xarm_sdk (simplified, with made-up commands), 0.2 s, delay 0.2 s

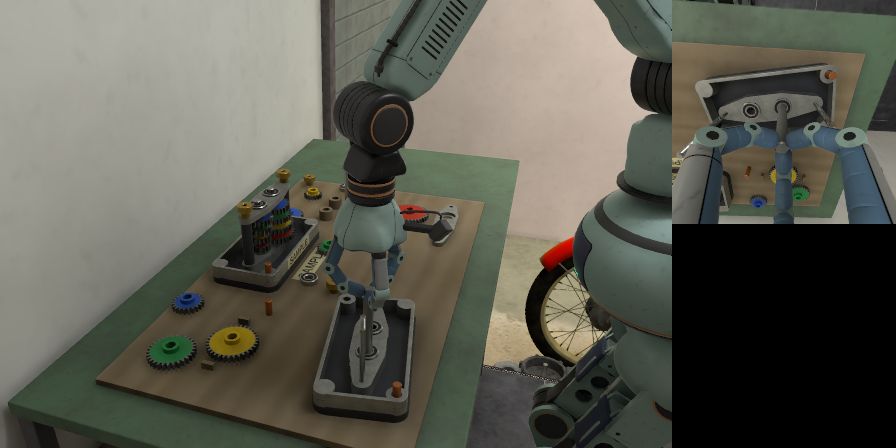R 362 342 900, 0 0 -100, 43 90 1, 9, tips 0 -14 131, 10 5 132, -11 6 131. Base. Camera 168 985 1353, 31 -84 -45, -94 -35 -1
arm.set_servo_cartesian([362.1, 342.0, 900.1, 179.7, 0.0, 154.4])
arm.set_gripper_position(54)
arm.move_thumb(0.0, -14.1, 131.5)
arm.move_index(9.7, 5.4, 131.7)
arm.move_middle(-10.8, 5.9, 131.1)
base.move(0.0, 0.0, 0.0)

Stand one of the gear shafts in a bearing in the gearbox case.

arm.set_servo_cartesian([361.2, 341.7, 878.8, 179.9, -0.1, 154.4])
arm.set_gripper_position(41)
arm.move_thumb(0.0, 4.6, 116.6)
arm.move_index(-14.2, -8.5, 107.5)
arm.move_middle(12.1, -7.1, 108.9)
base.move(0.1, -0.1, 0.0)
